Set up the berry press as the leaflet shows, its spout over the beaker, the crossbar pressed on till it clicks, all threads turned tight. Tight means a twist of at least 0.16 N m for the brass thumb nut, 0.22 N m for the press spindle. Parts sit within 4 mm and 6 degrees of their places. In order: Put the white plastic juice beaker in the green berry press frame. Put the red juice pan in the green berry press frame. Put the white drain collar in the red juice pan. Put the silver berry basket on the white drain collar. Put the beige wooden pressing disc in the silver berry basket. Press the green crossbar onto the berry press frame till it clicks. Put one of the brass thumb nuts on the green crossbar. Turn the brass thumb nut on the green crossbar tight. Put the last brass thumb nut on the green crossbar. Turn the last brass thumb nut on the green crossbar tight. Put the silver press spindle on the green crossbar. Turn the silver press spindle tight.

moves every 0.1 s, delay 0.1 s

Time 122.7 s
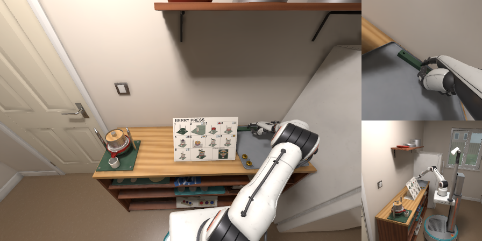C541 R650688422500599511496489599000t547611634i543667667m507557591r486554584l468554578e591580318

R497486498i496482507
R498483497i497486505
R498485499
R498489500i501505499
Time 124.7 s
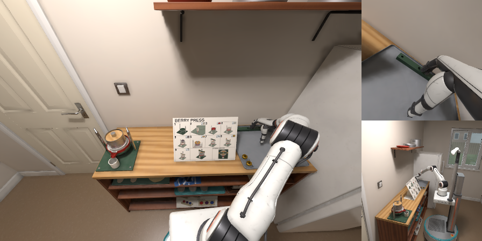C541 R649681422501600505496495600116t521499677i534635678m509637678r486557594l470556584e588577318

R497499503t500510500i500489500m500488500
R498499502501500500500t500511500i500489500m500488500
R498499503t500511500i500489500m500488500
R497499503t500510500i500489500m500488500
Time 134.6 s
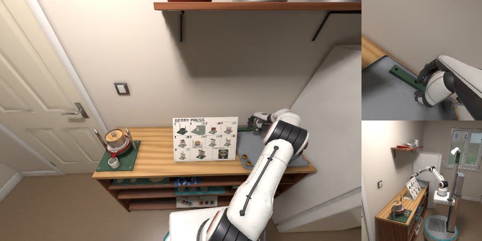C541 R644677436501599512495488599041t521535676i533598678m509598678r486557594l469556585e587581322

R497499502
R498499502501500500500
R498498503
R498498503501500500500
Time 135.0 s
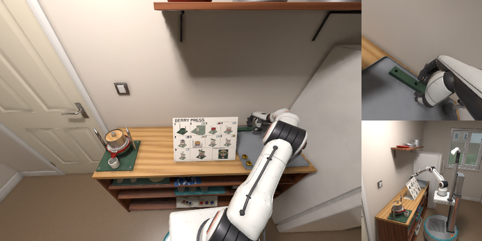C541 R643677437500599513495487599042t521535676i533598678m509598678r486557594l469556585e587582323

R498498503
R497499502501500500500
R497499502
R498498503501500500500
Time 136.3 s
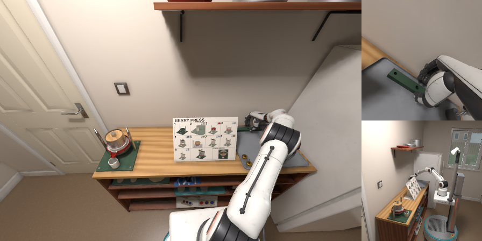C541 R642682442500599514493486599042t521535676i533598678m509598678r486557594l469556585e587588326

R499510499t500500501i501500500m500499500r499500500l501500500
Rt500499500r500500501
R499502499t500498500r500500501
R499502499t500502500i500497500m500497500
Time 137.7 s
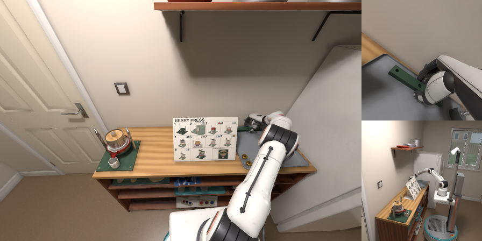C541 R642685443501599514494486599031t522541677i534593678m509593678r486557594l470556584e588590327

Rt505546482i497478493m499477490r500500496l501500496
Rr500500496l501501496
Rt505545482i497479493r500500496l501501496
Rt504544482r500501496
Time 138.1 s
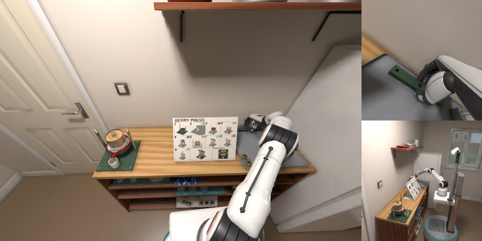C541 R642685443501599514494486599027t522543676i534591677m510591678r486557587l470557578e588590327

Rt504542483i497480493m498479491r500501496l500501497
Rt504539485i497481494m498480492r500501496l500501497
R499500499t504537486i498483494m499481492r500501496l500501497
R499492499t504536487i498483495m499482493r500501496l500501497
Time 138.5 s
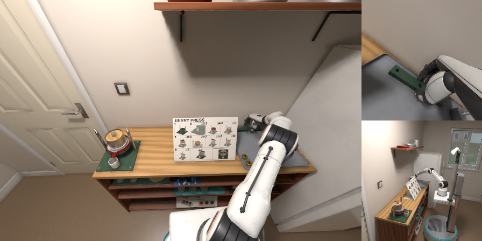C541 R642685443501599514493486599027t522543676i533592678m509591678r486558583l470558575e588589327

R498482499t503535487r499501497
R492468498t503534488i498484495m499483493r499502498l500501498
R484457497
R475455495t503533488r500502499
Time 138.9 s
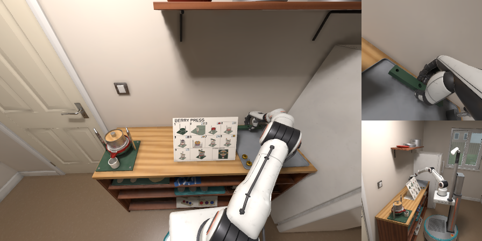C541 R639675442501599515494485599028t522542676i534592678m509592678r486560580l469559572e584581324

R469457493
R465458492t503532489i497485495m499484493
R464456492
R465456492
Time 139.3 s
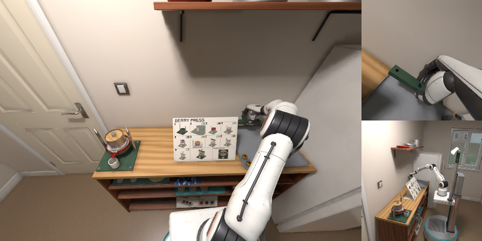C541 R623655439501599515494485599028t522542676i533592678m509591678r486560580l469559572e574564318

R465456493m499484494
R465457493
R464457492
R464458492
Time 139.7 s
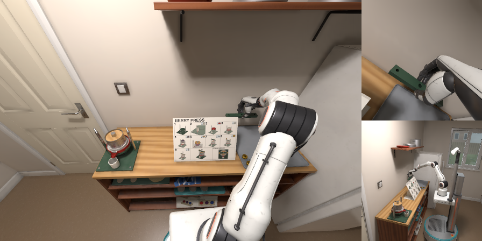C541 R610639436501599515494485599028t522542676i533592677m509591678r486560580l469559572e564552310

R463459492
R461461491499500501500
R459462491
R456466491
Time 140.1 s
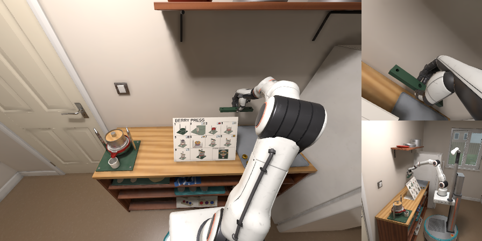C541 R591622432501599515494485599028t522542676i533592677m509591678r486560580l469559572e554543300

R455469490
R454472490
R453474489
R452478489
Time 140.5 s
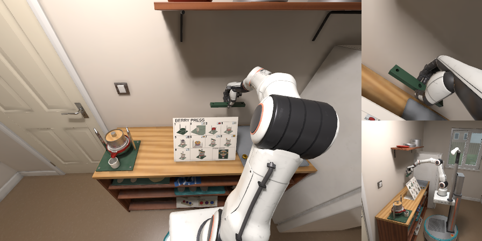C541 R573612429501599515494486599028t522542676i533592677m509591678r486560580l469559572e545538290

R452481489
R450483489
R449485488
R450488488
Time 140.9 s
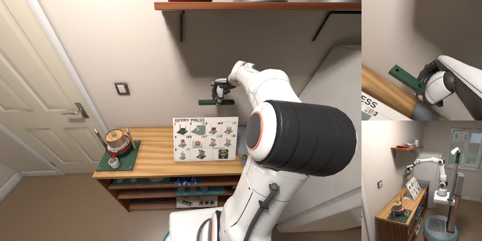C541 R551605424501599514494486599028t522542676i533592677m509591678r486560580l469559572e538535281

R449490488
R449492488
R449494488
R449496488499500500500
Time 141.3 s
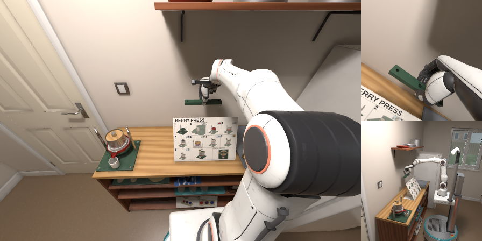C541 R529603419501599514494486599028t522542676i533592677m509591678r486560580l469559572e535534275

R449497488
R449499487
R448501487
R450501488
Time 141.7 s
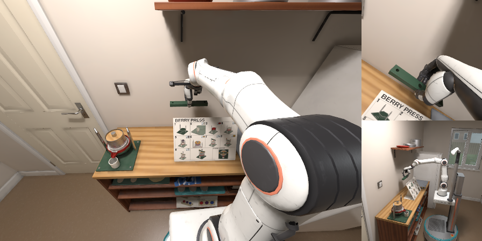C541 R506603414502599514495486599028t522542676i533592677m509591678r486560580l469559572e533533272

R450502488
R449503487
R449503488
R449503488
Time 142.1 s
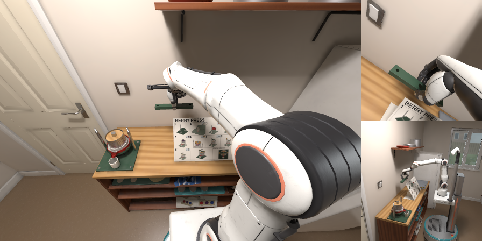C541 R483605409502599514495486599028t522542676i533592677m509591678r486560580l469559572e530534274

R451503488
R450504487
R449504487
R450504488t502533489
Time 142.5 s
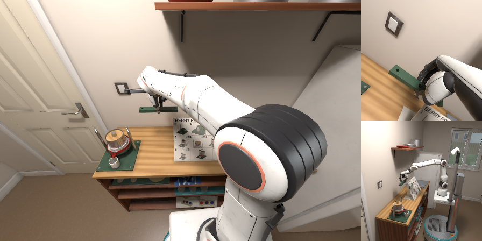C541 R460608404502599514495487599028t522542676i533592677m509591678r486560580l469559572e525535279

R450503488
R450504488
R451504488500500501500
R451504488
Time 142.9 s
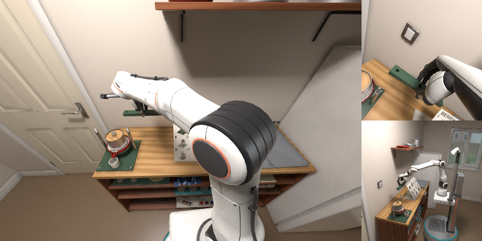C541 R435611399502599513495487599028t522542677i533591677m509591678r486560580l469559572e515538284

R450505487
R450506487t502532489i499486496m499485494
R450506488
R452507488
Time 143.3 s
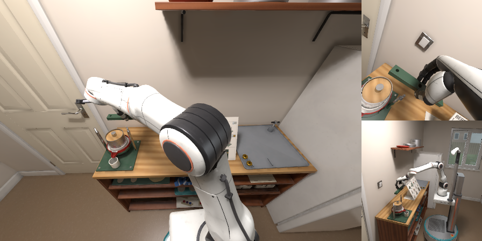C541 R412614394502599513495487599028t521542677i534591678m509591678r486560580l469559572e502544289

R452509488
R455510489
R461509490
R476511493
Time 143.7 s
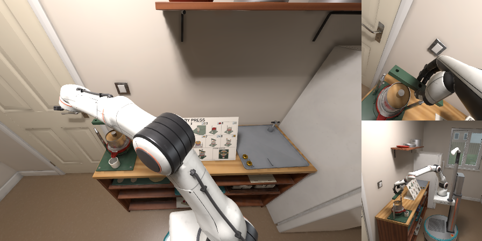C541 R395619390502599513495487599028t521542677i534591678m509591678r486560580l469559572e489553293

R489512496
R498507499
R501500499
R502497499500500501500
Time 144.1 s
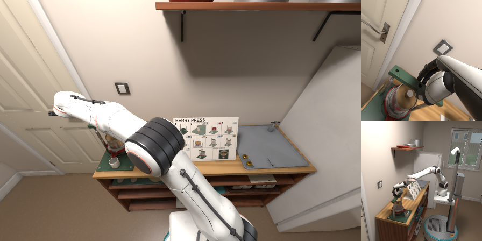C541 R392623389501599513495487599028t521542677i534591678m509591678r486560580l469559572e486554294

hold
hold
hold
R503497499
R504497499
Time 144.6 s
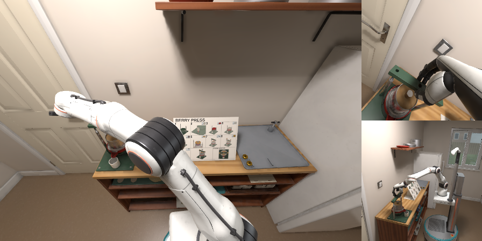C541 R392623389501599513495487599028t521542677i534591678m509591678r486560580l469559572e487554294

hold
hold
hold
R501499498
R500501498
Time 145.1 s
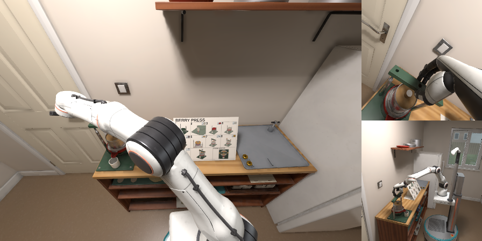C541 R393623389501599513495487599028t521542677i534591678m509591678r486560580l469559572e487554294

R500502498499500500500
R501503499498501500500
R502503500
R501503499
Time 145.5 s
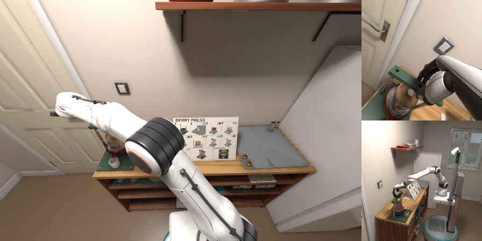C541 R392626389501599511496489599028t521542677i534591678m509591678r486560580l469559572e486555294

R501503499499500501500
R501503499
R502503499500500500500
R502503498
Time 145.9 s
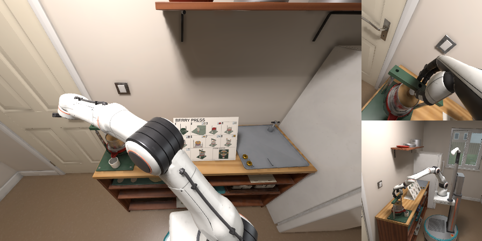C541 R392628389501599510496490599028t521542677i534591678m509591678r486560580l469559572e486555295

R501503498
R501503499
R501503499
R502503499
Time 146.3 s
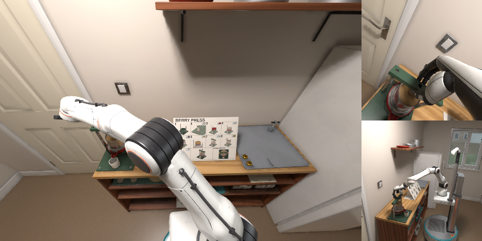C541 R392631389501599510496490599028t521542677i534591678m509591678r486560580l469559572e485555295

R502503499
R501503499
R501503499
R501503499
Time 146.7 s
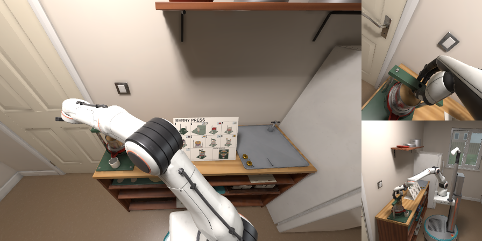C541 R392633389501599510496490599028t521542677i534591678m509591678r486560580l469559572e485556295

R502502499
R502502499
R501501499
R501500499
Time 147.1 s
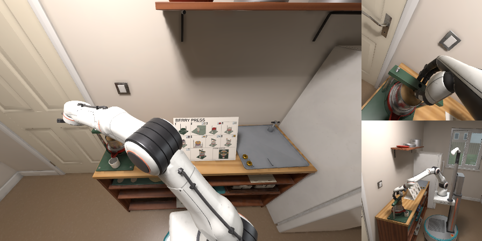C541 R392635389501599511496489599028t521542677i534591678m509591678r486560580l469559572e485556295

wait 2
R501501499
R501503499
R501505499
R501508499
R502510499t503533488i498485495
R502512499
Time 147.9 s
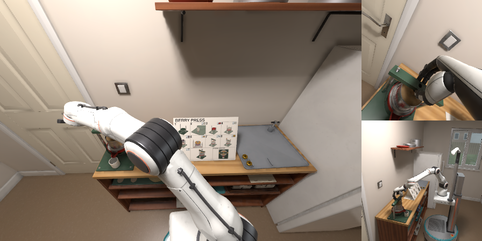C541 R392635389500599511496489599028t521542676i534591677m509591678r486560580l469559572e485556296

R502514499t503535487i498484495m499483494
R502515499t504538486i497483495m499482493
Rt505540484i497482494m499481492
Rm499480492
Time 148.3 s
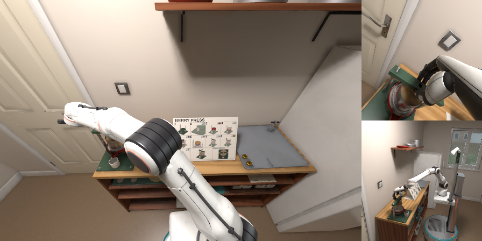C541 R391636389500599511496489599027t521543676i533592677m508591677r486560580l469559572e484556296

Rt505541484i498481494
R502513499t505542483i498480494m500479491
R502505499
R502496499
R502492499t504540484i497481494m498480492
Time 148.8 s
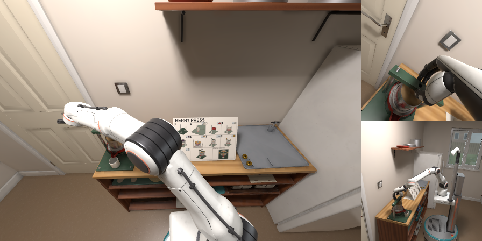C541 R392635389501599510496490599027t522543676i534592677m510591678r486560580l469559572e485556295

R501491499t504539485i497482494m498481492
Rt503537486i497483494m498482492
Rt504536487i498484495m499483493
Rt503535487
Rt503534488i498485495
R502493499t503529490i498487496m500486494
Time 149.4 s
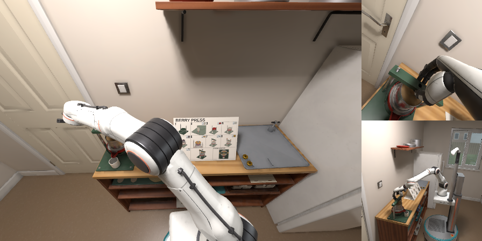C541 R392635389501599510496490599028t521542676i533592678m508591678r486560580l469559572e485556295

Rt501512497i499495499m500494498
R502492499t500499500i500501500m499500500
Ri500501500m499501500
Rt500499500i500502500m500502500
Rt500497500i500503500m500504500r500500501l500500501
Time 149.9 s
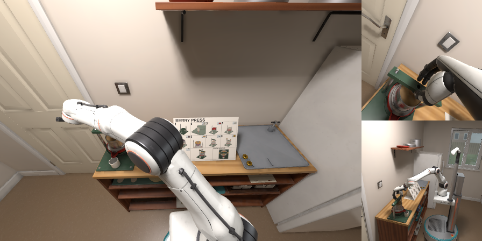C541 R392632389500599511496489599029t521541676i533592678m508592678r486560580l469559572e485556295

Rt500491500i500509500m501508500r500496504l500499502
Rt500491500i501507500r500497509l501497507
Rt500494500i501504500r500499506l501498505
Rt500499500r500500504l501498508
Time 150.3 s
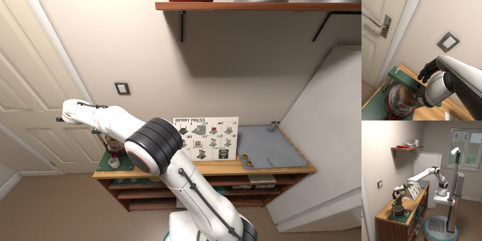C541 R392633389501599511496489599046t521533676i534600678m509600678r486557586l469557577e485556295

Rr500500503
Rl501499505
Rr500500503
R501498499r500500503
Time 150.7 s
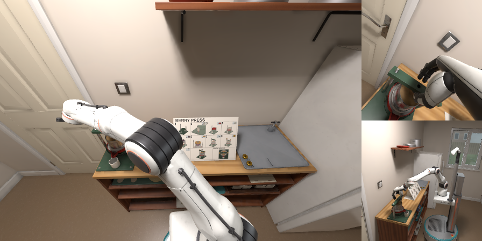C541 R392633389501599510496490599046t521533676i534600678m509600678r486557590l470555583e485556295

R501492499r500500503
R502485499
R510478499
R519474499
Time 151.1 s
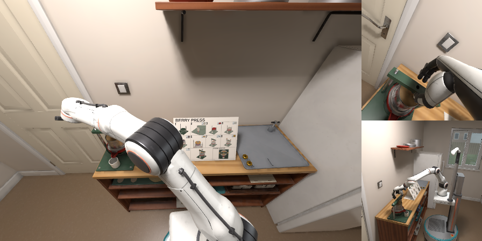C541 R393629389501599511496490599046t521533676i534600678m509600678r486557593l470555584e487554294

R531474499
R541477498
R546483498
R548486499
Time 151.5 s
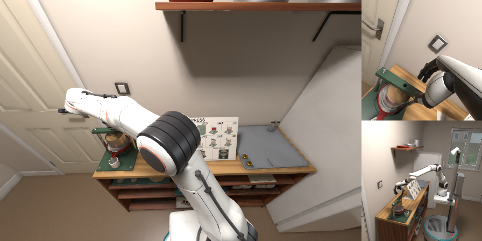C541 R410619389500599511496489599046t521533676i534600678m509600678r486557593l470555584e500544289

R547491499
R549493498
R549495498
R549496498
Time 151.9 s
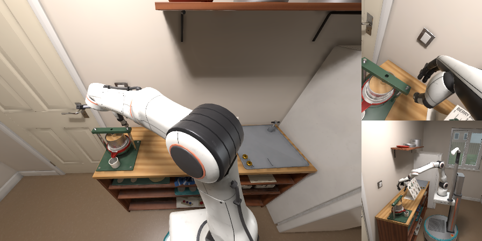C541 R431616388500599511496489599046t521533676i534600678m509600678r486557593l470555584e514537282

R547497498
R546498498
R539499499
R529501498
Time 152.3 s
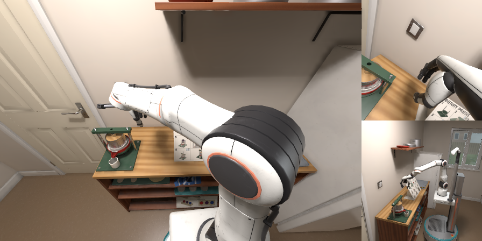C541 R449615388500599511496489599046t521533676i534600678m509600678r486557593l470555584e525534274

R517501499
hold
hold
hold
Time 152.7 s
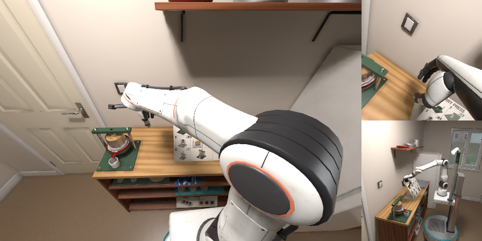C541 R454616388500599511496489599046t521533676i534600678m509600678r486557593l470555584e527534273

hold
hold
B500502500
B500508500
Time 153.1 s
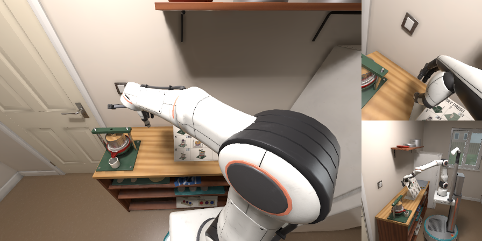C541 R453616388501599511496490599046t521533676i534600678m509600678r486557593l470555584e527534273

B500518500
B500528500
B500538500
B500547500
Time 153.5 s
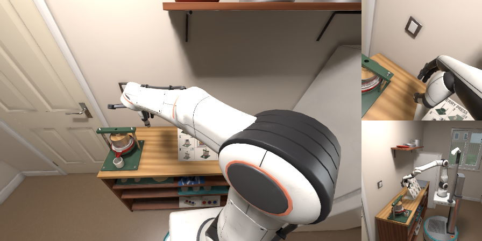C541 R453616388500599511496490599046t521533676i534600678m509600678r486557593l470555584e529534273

B500554499
R500499499 B500560499
B500563500
B500566500
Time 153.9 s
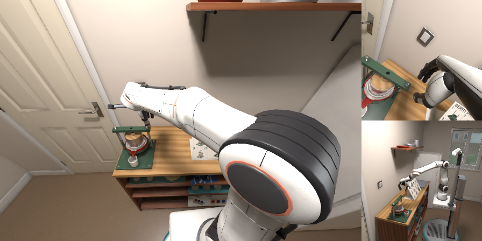C541 R453616388501599511496490599046t521533676i534600678m509600678r486557593l470555584e527534273

B500567499
B500565499
B500562500
B500557500
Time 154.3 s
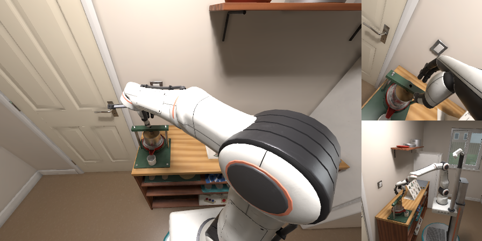C541 R454616388501599511496489599046t521533676i534600678m509600678r486557593l470555584e527534273

B500551499
B500543499
B500534500
B500525500
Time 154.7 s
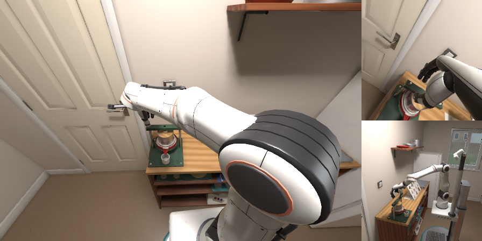C541 R454616388501599511496489599046t521533676i534600678m509600678r486557593l470555584e528534273

B500514500
hold
hold
hold
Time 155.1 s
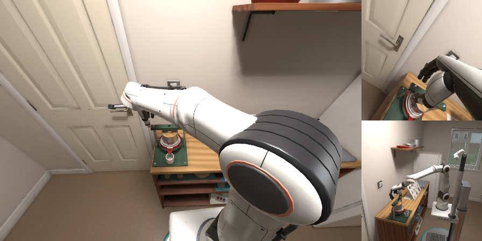C541 R454616388501599511496489599046t521533676i534600678m509600678r486557593l470555584e527534273

hold
hold
Rt500497501i499505502m500497498
Rt500484503i497519504m498479485
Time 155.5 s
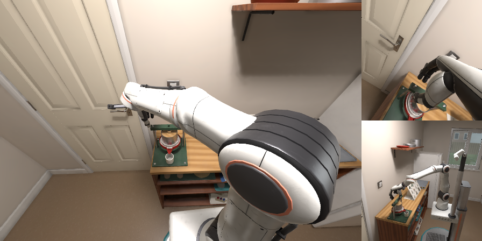C541 R453616388501599511496490599047t521532677i534602678m509600678r486557593l470555584e527534273

Rt500467502i495535502m498468463
Rt500461498i493539497m500467440
Rt500468496i492528495m501483448
Rm501495470
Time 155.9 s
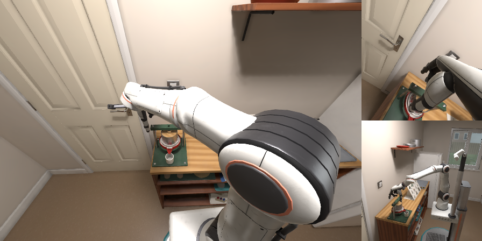C541 R453616388501599511496489599090t521491677i526645678m508561617r486557593l470555584e527534273

Ri495503498m501499491
Rm501500496
R502499500t500504501i498498500
R507499499t501511501i500496500m500501498
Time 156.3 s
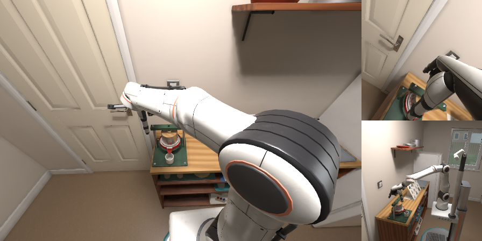C541 R454616388501599511496489599092t521487676i521640679m509561606r486557593l470555584e527534273

R515499499t500516501i500492499
R526500498t500513501i500493499
R537501498500501500500t500512500
R545501498t500512500i500494499
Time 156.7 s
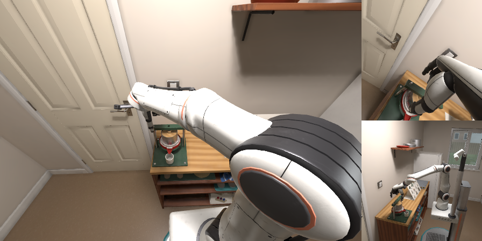C541 R464616387501599511497489599072t522502677i521631678m509562606r486557593l470555584e532533268

R550502498499502500500t500511500i500489500
R554502498499503500500t500511500i500489500
R554501498500503500500t500510500i500488500
R554501498500504499500t500509500i500489500
